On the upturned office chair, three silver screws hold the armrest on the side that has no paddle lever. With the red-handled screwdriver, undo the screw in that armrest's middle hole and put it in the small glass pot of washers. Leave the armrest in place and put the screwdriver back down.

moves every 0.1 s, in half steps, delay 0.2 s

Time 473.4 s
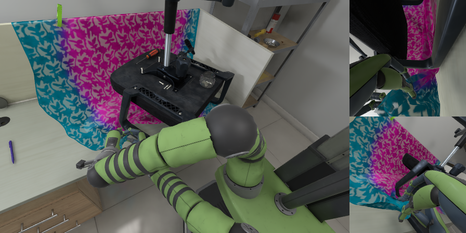C549 R451659346499591542498458591044t515509647i524566645m506568645e530561299 L451669360409526531479536409000t518471647i523456643m508460643e549615255

hold
R502488500 L502498498
R496478500505492495500 L503506494498498502500
R486462498510484487500 L501516490494498503500
R476450497516474480500 L501526488489496505500
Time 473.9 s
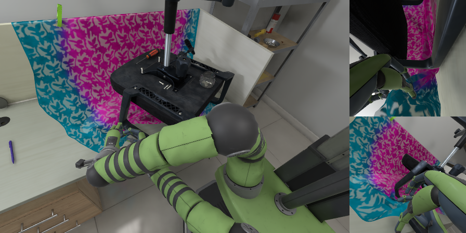C549 R451657346499591542498458591079t515494644i523587644m506588644e531560300 L451669360408526531480536409000t518471647i523456643m508460643e549615255

R470442498519470474500 L500530486487496507500
R469446506521466472500 L500532486487496507500
R470454517521466472500 L500532484487496507500
R472468531521466472500 L500534484487496507500e500512504
R475482541521466472500 L500534484487494507500e497516506
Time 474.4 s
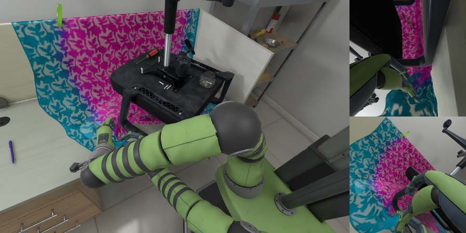C549 R446648347504585553474450583079t515494644i523587644m506588644e532559300 L450675358407525527481528406000t518471647i523456643m508460643e549616256

R476490550521466472500 L500534486487494509500e499516508
R478496554521466472500 L500534484487494509500e501512510
R479496556521464472500 L500532486489496507500
R479498556521464472500 L500530484489496507500i494521488
R483496556521464472500 L500528486489496505500
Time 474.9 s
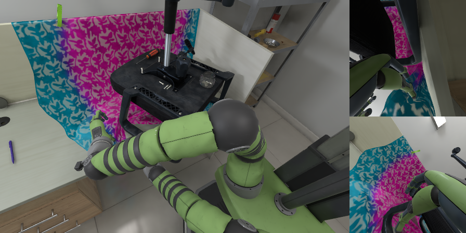C549 R441645355506577564450447568079t515494644i523587644m506588644e531560301 L450681355405523522482520404000t518471647i523455643m508460643e549618257

R487498559521466474500 L501524488489496505500
R500502564521466474500 L501518490
R518508571519466474500
R532512574519468474500
R540512571517470476500
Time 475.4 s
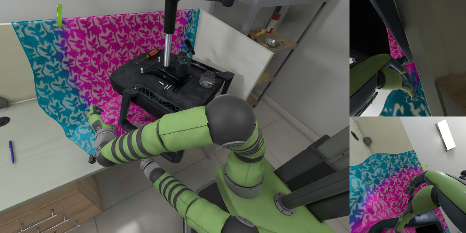C549 R438645369502565576425450544079t515494644i523587644m506588644e530559305 L449687353404521519484514402000t518470647i523455644m508460643e549619259

R539512563517474478500
R536510555512478481500
R526506537510484487500
R516504522
hold
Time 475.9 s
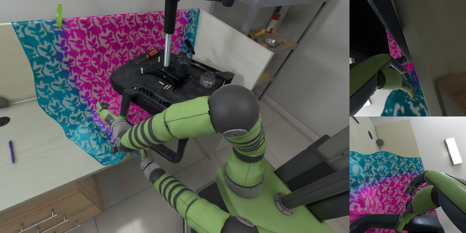C549 R443647381497557582413458527079t515494644i523587644m506588644e532556309 L449687353404521519484514402000t518470647i523455644m508460643e549619259

hold
hold
hold
R511510513
R515524528
R521538541
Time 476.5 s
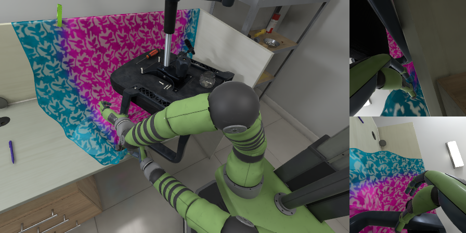C549 R445648383496556583412459524079t515494644i523587644m506588644e532556310 L449687353404521519484514402000t518470647i523455644m508460643e549619259

R523544547
R525546547
R525544547t500502500i500497500m500497500
R521540543t500503501i500498500m500499500
R520534537t500514503i500491499m500495499
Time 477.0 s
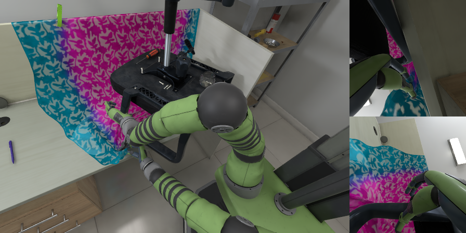C549 R448655390496556583412459524079t515494644i523587644m506588644e528558312 L449687353404521519484514402000t518470647i523455644m508460643e549619259

R515522524t500501500i500499500m500499500
Rt500511502i500492499m500494500
R505504505t500496499i500503500m500500501
Rt500500499i500498500m500498500
Rt500502499i500496500m500495500
